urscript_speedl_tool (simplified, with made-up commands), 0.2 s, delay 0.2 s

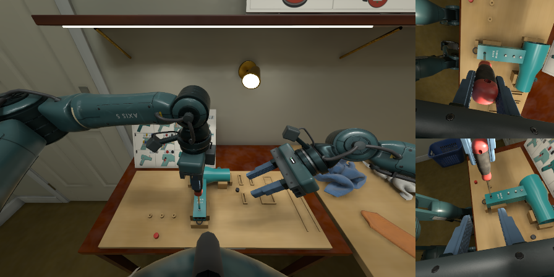R 120 311 210, -77 64 0, 1 0 100, 42. L -28 315 227, 0 100 0, 12 0 99, 31. Base. Head 0 38. Camera 1290, 0 61 79, 100 0 0

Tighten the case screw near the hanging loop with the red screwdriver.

right: speedl(in_tool([0.000, 0.000, 0.000, 0.00, 0.00, 0.00]), a=5)
right: rq_move(157)
left: speedl(in_tool([0.002, -0.002, 0.000, 0.00, 0.00, 2.19]), a=5)
left: rq_move(255)
set_base([0.000, 0.000, 0.00])
set_head([0.00, 0.00])
